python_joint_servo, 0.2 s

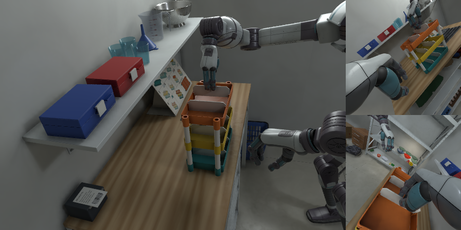R joints 96 39 -53 101 87 -77 -14, 733 -57 333, 3 4 -100, 36 93 5, 0, tips 21 47 153, 33 66 154, 10 67 154. L joints 123 89 -99 121 96 -37 -13, 628 370 272, 22 -12 -97, -74 63 -25, 20, tips 22 -38 153, 34 -78 154, 9 -78 154. Torso joints 452. Base. Camera 870 963 883, 4 -83 -55, -99 3 -12
right.servo_j([1.679, 0.676, -0.930, 1.764, 1.520, -1.341, -0.239])
right.gripper.move(0.000)
right.move_thumb(0.021, 0.047, 0.153)
right.move_index(0.033, 0.066, 0.154)
right.move_middle(0.010, 0.067, 0.154)
left.servo_j([2.140, 1.550, -1.724, 2.109, 1.674, -0.646, -0.223])
left.gripper.move(0.020)
left.move_thumb(0.022, -0.038, 0.153)
left.move_index(0.034, -0.078, 0.154)
left.move_middle(0.009, -0.078, 0.154)
torso.move(0.452)
base.move(0.000, 0.000, 0.000)

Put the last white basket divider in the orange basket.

right.servo_j([1.660, 0.679, -0.933, 1.769, 1.508, -1.327, -0.245])
right.move_thumb(0.023, 0.064, 0.146)
right.move_index(0.032, 0.057, 0.151)
right.move_middle(0.008, 0.058, 0.150)
left.gripper.move(0.021)
